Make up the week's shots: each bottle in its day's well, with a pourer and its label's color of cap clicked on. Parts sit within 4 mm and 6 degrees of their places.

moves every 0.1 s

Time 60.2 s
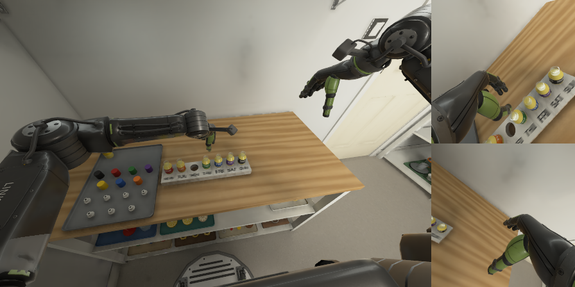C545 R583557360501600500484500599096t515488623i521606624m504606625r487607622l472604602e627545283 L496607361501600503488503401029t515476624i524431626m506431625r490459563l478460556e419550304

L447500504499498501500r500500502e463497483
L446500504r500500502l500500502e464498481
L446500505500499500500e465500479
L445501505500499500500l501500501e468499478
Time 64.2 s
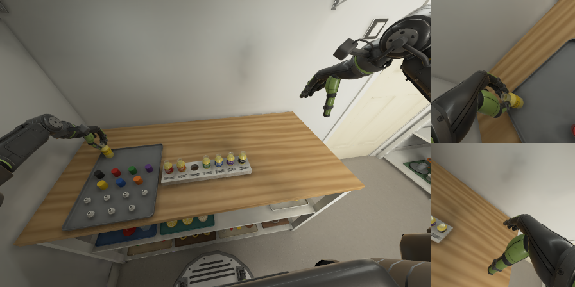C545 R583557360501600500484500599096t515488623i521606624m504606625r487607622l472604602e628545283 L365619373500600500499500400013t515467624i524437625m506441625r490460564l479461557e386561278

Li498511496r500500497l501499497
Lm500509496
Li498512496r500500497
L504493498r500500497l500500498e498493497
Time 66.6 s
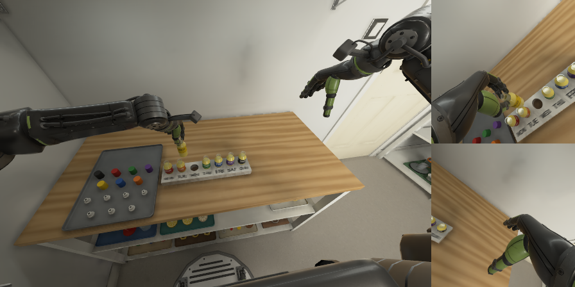C545 R583558360501600500484500599096t515488623i521606624m504606625r487607622l472604602e627545283 L469594353499600500502500400012t515467624i524437625m505442625r490457555l478458551e400540292

L533532492e524516519
L519538495e517519513
L508533497e509518507
L501520498
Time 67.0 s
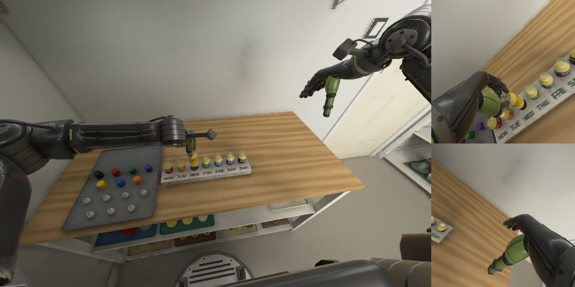C545 R583557360501600500484500599096t515488623i521606624m504606625r487607622l472604602e627545283 L476607352500600500504500400012t515467624i524437625m505442624r490457555l478458551e407546298

L500507498
hold
hold
hold
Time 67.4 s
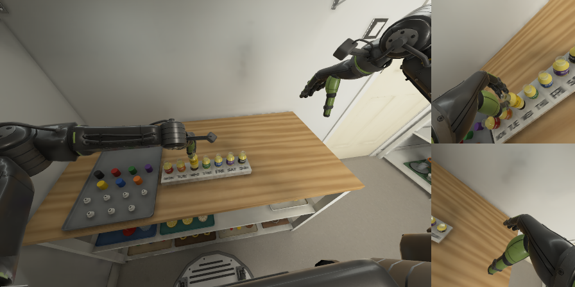C545 R583557360501600500484500599096t515488623i521606624m504606625r487607622l472604602e627545283 L477610352500600500503500400012t515467624i524437625m505442624r490457555l478458551e407548298

L498503498501500500500
L497507497502500501500
L498508497
L499507499501500500500
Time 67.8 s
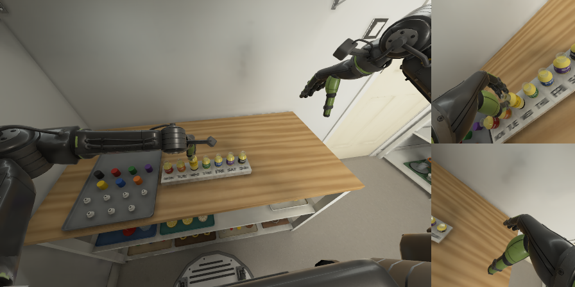C545 R583557360501600500484500599096t515488623i521606624m504606625r487607622l472604602e627545283 L476613351499600502503502400012t515467624i524437625m505442624r490457555l478458551e407549298

L499509499
L499511499
L499511499
L499510498
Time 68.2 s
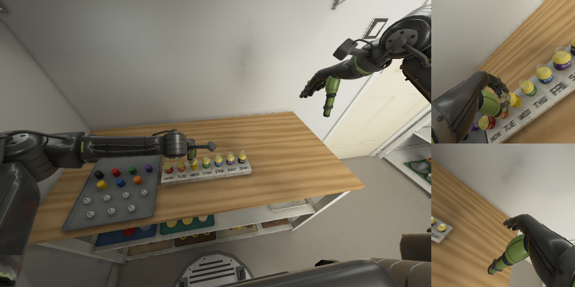C545 R583557360501600500484500599096t515488623i521606624m504606625r487607622l472604602e627545283 L476618351499600502503502400012t515467624i524437625m505442624r490457555l478458551e407552298

L499505499
hold
Lt503480492i497513495
hold
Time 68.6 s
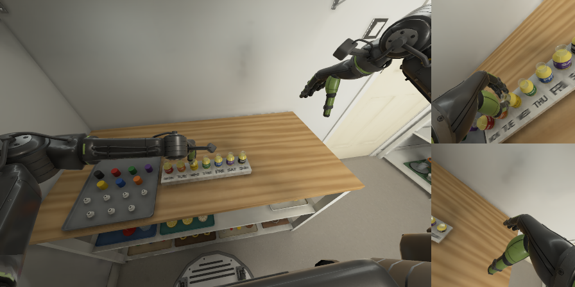C545 R583557360501600500484500599096t515488623i521606624m504606625r487607622l472604602e627545283 L476619351499600502503502400012t515467624i524437625m505442624r490457555l478458551e408554298

Lt502485495i498510497m500506498
Lt501495499i500504499m500502499
L500497499t500501500i501499500m500499500
Lt500503500i500497500m500497500
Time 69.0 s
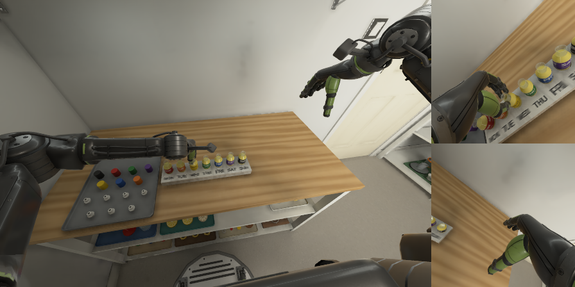C545 R583557360501600500484500599096t515488623i521606624m504606625r487607622l472604602e627545283 L476618351499600502503502400015t515469624i524436625m505441625r490457555l478458551e408553298

L499494499t500504500i500495500m500495500
L498482498t500507500i500493500m500490500r500500503l500501504
L495471497t500502500i500501500m501496500r500501504l500501503e495481497
L481473489500502500500r500503505l501503504
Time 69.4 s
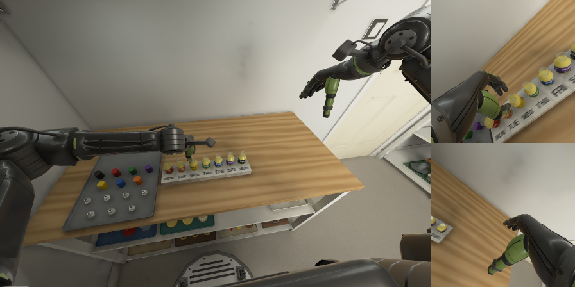C545 R583558360500600500484500599096t515488623i521606624m504606625r487607622l472604602e627545283 L475611350499600503503503400026t515473624i524432626m506433625r490458559l478459553e406550298

L465482480500504500500t500498500r500502505l501501504
R498500498500500500500 L455496474499505500500r500500504l500500503
R498498498 L452503473499505500500r500500504l500500503
L451508471499505500500r500500502l501501502e459501454
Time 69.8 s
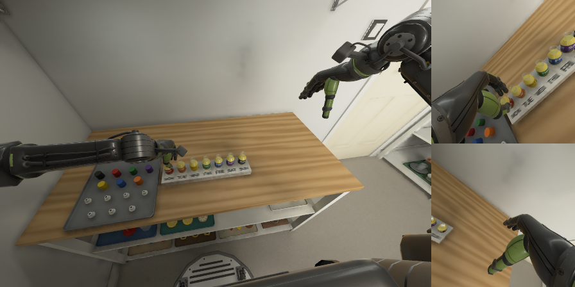C545 R583558360500600500484500599096t515488623i521606624m504606625r487607622l472604602e628545283 L456610339500600502496502400022t515472624i524435625m506435625r490460564l478461557e390548284

L452509471499505500500r500500502l501501502e464501451
L452508472499505500500r500500502e465503445
L452508473499506500500l500500501e471503443
L456516474499506500500
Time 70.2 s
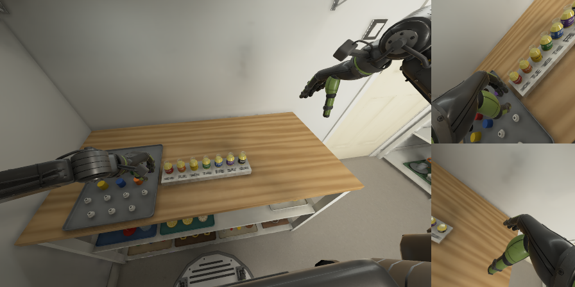C545 R583558360500600500484500599096t515488623i521606624m504606625r487607622l472604602e628545283 L436614328500600501487501401022t515472624i524435625m506435625r490460566l479461559e375549260

L463523478499506500500
L478526486499504500500
L492525495500503500500
L499515499
